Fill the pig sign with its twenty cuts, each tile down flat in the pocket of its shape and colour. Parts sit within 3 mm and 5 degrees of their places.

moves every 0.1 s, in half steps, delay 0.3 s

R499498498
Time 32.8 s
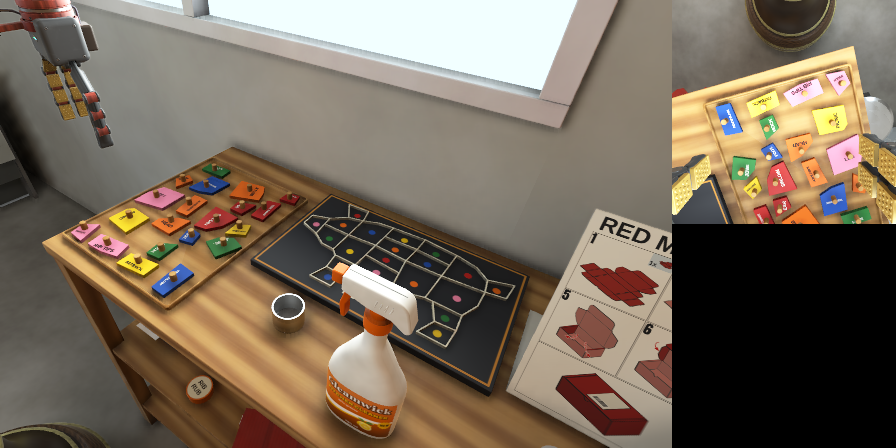C539 R395578400499600500431500573132e326451347

hold
R497496499
B500499500
R495496498 B501498500
R495498498 B501498500
R496498500 B501497500
R494498501 B501497500
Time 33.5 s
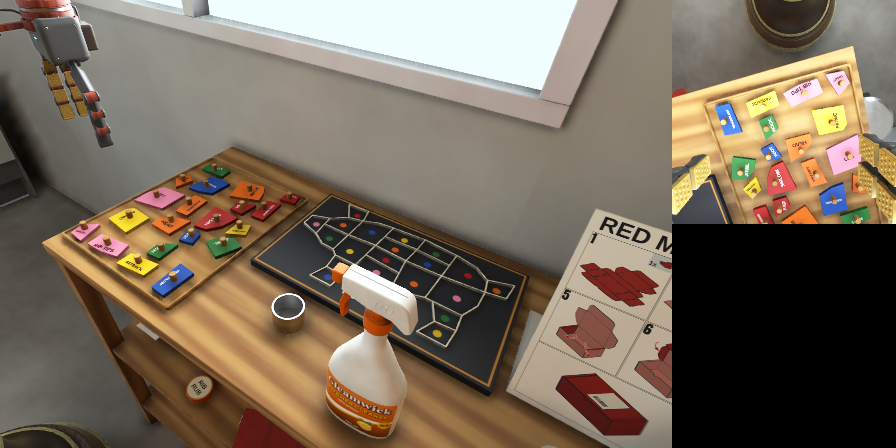C539 R395578400499600499431500573132e326451347

R491498500 B502496500
R489498501 B502496500
R490496502 B502495500
R490496502 B502495500
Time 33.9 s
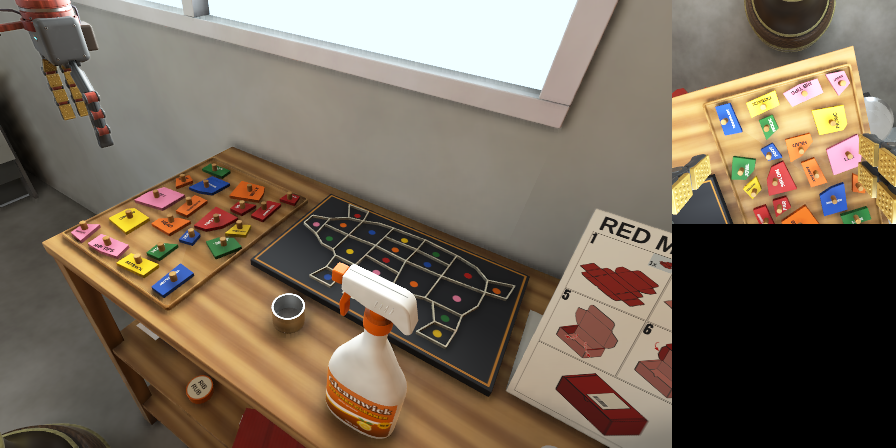C539 R395578400499600499431500572132e326451347

R488496503 B502494500
R486498504 B502493500
R486498502 B502493500
R486496502 B503493500
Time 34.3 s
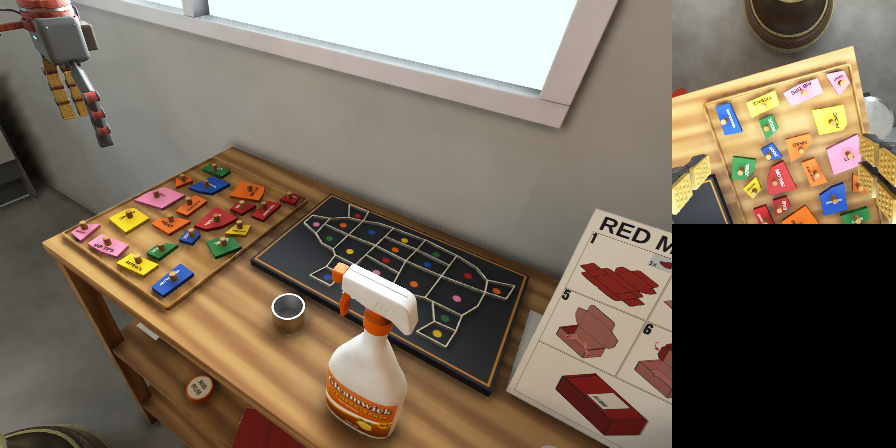C539 R395578400499600499431500573132e327451346

R485496505 B503492500
R484496508 B503492500
R483498506 B503491500
R480498505 B504491500
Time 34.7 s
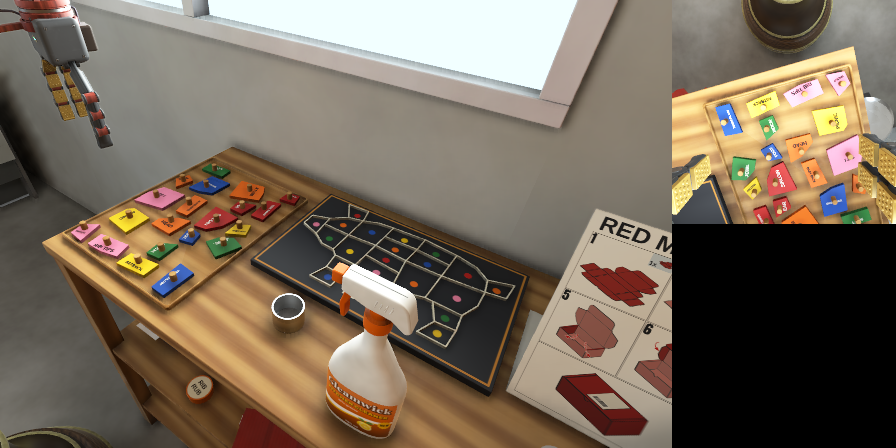C539 R395578400499600499431500572132e329450344

R480498505 B504490500
R481498507 B504490500
R479496508 B504489500
R479496508 B504489500
